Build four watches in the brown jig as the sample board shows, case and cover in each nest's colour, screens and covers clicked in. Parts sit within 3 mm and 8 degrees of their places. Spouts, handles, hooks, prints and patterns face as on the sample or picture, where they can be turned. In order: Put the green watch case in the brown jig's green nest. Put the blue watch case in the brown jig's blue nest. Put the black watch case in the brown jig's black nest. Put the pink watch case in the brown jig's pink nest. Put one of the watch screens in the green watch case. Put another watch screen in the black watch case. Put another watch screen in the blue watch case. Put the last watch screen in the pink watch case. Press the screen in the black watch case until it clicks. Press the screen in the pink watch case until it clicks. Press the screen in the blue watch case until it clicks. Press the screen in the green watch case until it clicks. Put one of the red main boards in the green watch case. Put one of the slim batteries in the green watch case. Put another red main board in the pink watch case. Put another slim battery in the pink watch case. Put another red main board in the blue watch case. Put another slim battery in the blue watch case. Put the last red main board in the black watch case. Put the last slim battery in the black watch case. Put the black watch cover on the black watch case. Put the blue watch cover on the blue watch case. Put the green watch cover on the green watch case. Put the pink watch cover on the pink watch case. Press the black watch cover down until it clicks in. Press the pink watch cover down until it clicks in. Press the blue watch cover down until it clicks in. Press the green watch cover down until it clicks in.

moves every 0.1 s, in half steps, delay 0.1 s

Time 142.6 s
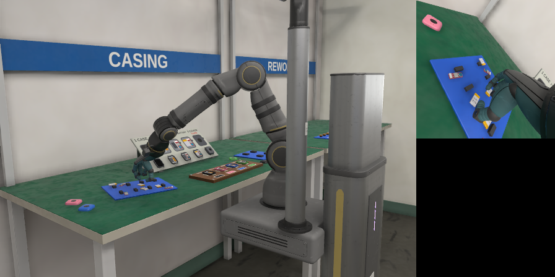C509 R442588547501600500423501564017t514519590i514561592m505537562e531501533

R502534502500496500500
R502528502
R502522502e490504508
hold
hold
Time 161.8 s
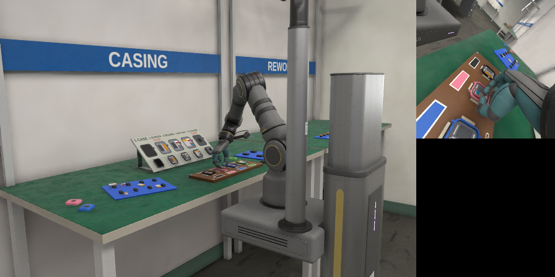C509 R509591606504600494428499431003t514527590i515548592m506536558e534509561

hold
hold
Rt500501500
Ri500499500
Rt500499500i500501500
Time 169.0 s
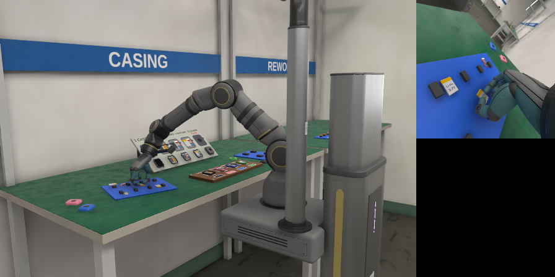C509 R436594559500600500431500428005t514525591i515550592m506536558e513514544

R504468504500506500500
R512454508500514500500
R527446515500530500500
R541442522500546500500
R557444534500568500500
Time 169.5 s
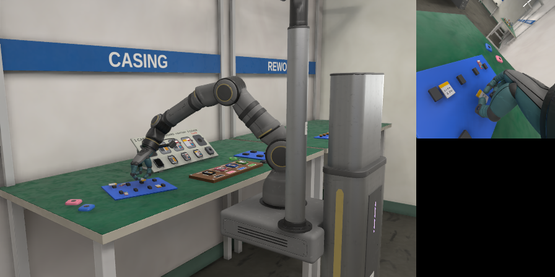C509 R439587561500600500424500435005t514525591i515550592m506536558e519509542

R572448541500586500500
R584460547500598500500
R588474549500604500500
R590488550500604500500
R586494551500602500500t500503498
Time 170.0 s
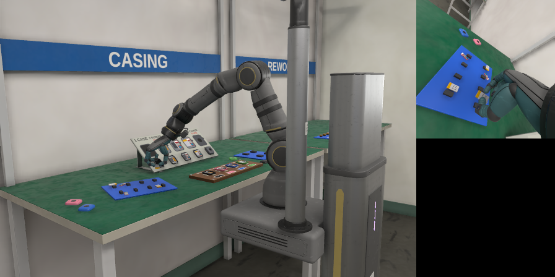C509 R452579568500600500401500484005t514525590i515550592m506536558e536499536

R580498547500596500500
R574498543500590500500
R570500541500586500500
R568498541500584500500
R572498545502590500500
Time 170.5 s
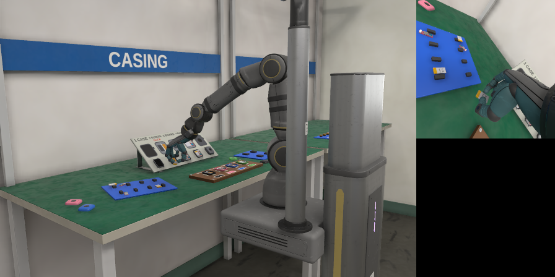C509 R469579578500600499416500554005t514526590i515550592m506536558e554495531

R576498549502598498500
R584500553502606498500
R588502555502610500500
R590508556502612500500
R590516556502612500500
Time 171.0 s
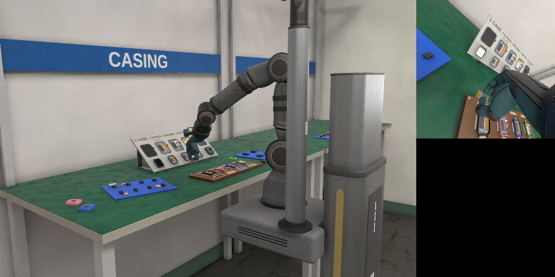C509 R484579587500600499463501593005t514526590i515550592m506536558e556495530

R590524554500610498500
R588532553500608498500
R580534547500596498500
R568536539502582498500
R551530530502562498500
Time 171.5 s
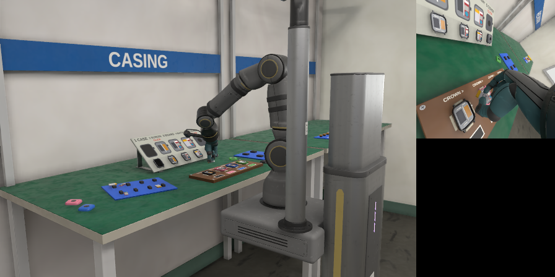C509 R502583598500600499537501593005t514526590i515550592m506536558e549496533

R535522521500544498500
R520512511500526500500
R510506506t501502500
hold
hold
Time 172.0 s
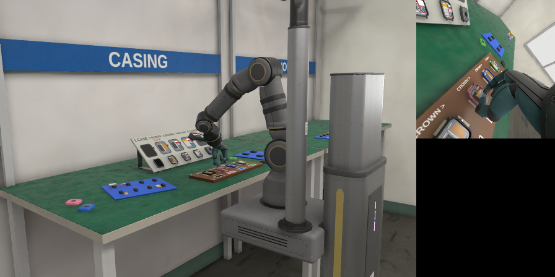C509 R509588602500600500564500577005t515526590i515550592m506536558e543497537

hold
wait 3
R498500500
hold
hold
hold
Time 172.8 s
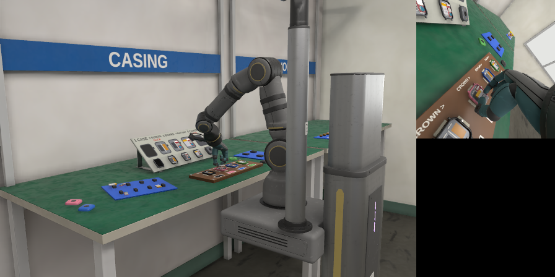C509 R509588602500600500564500577005t515526591i515550592m506536558e543497537

hold
R500500502
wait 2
R502506502510498512500t499503499
R504512502519498523500
R504516500519498525500
R502516500515498519500
hold
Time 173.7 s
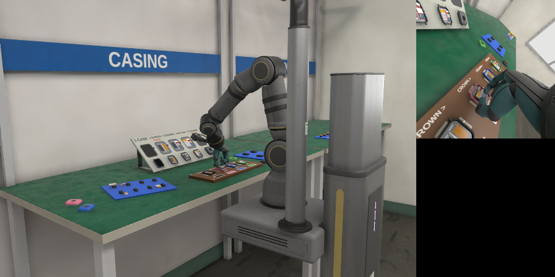C509 R509590602489599508564500577005t514526591i515550592m506536558e546496535

R500508502
hold
R500502502
hold
hold
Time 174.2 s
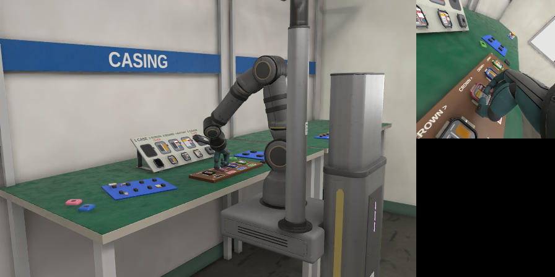C509 R509591602487599511563500578005t514526591i515550592m506536558e546496535

Rt500501499i500499499
Rt499500500i500499500
Rt500499500i500501500
Rt500498500i500502500
Rt500497500i499503500
Rt500495500i499507500m500500502
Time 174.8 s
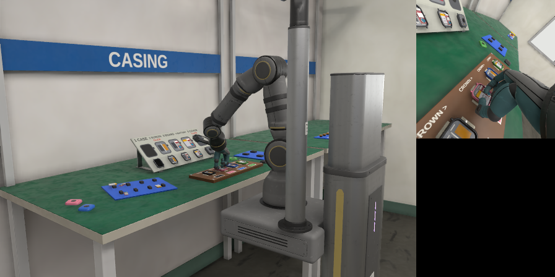C509 R509591603487599511563500578006t514525591i515550592m506536558e546496535

Rt500498500m500500503
Rm500500504
hold
hold
hold
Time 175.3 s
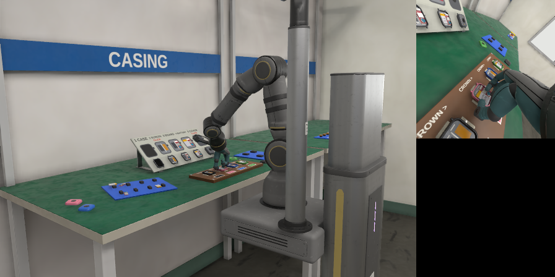C509 R509591603487599511563500578012t514522591i514557592m506536562e546496535

hold
R498496500498500500500
R496492496494500498500
R492486492488500496500
R490482488482500493500
R486488489478498491500
R485496487478498489500
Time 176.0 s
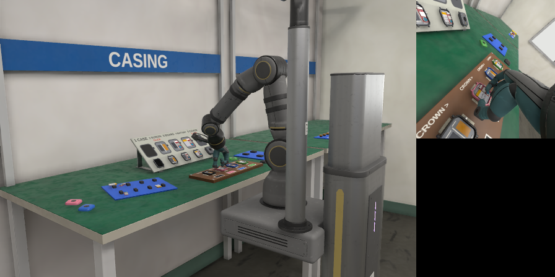C509 R508589601489599504563504577012t514522591i514557592m506536562e546496535

R488504488482498491500
R492506492488500492500
R496506496
R498508500496500498500
R500508502
